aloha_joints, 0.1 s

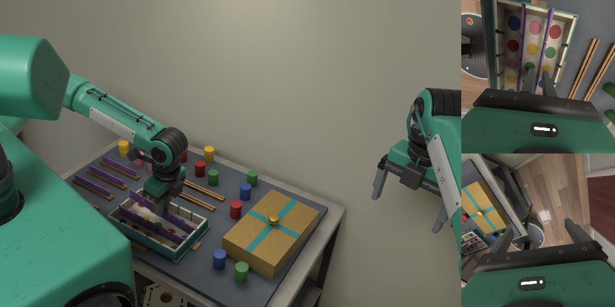R joints 101 46 -84 86 -84 103 -139, 646 -301 315, 0 0 -100, 0 -100 0, 110. L joints 88 48 -105 119 80 -84 -5, 478 221 67, -4 12 -99, 97 22 -1, 18. Torso joints 622. Base. Camera -39 -472 858, 61 55 -58, 70 -72 5
[1.529, 0.829, -1.825, 2.070, 1.398, -1.463, -0.081, 0.16, 1.755, 0.799, -1.474, 1.497, -1.459, 1.806, -2.423, 1.00, 0.622, 0.000, 0.000, 0.000]

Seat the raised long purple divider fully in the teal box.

[1.519, 0.829, -1.830, 2.068, 1.383, -1.455, -0.078, 0.16, 1.755, 0.799, -1.475, 1.497, -1.459, 1.806, -2.424, 1.00, 0.622, 0.000, 0.000, 0.000]
